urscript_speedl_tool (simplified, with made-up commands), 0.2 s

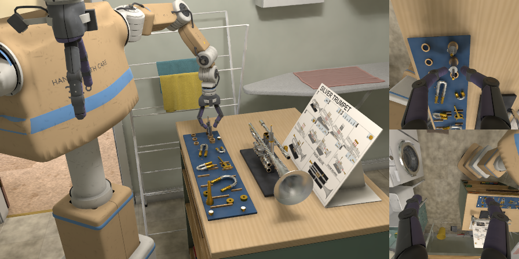R -199 215 596, 0 100 0, -17 0 99, 126, tips 0 -74 146, 0 74 147. L 26 712 1477, -1 100 1, 99 1 16, 25, tips 0 21 146, 0 -20 147. Base. Camera 784, -3 44 90, 100 6 0

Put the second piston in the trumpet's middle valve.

right: speedl(in_tool([0.000, 0.000, 0.000, 0.00, 0.00, 0.00]), a=5)
right: rq_move(0)
right: set_thumb([0.000, 0.000, 0.000])
right: set_index([0.000, 0.000, 0.000])
left: speedl(in_tool([0.002, -0.001, 0.046, 0.00, 0.00, 0.00]), a=5)
left: rq_move(219)
left: set_thumb([0.000, -0.025, 0.000])
left: set_index([0.000, 0.025, 0.000])
set_base([0.000, 0.000, 0.00])
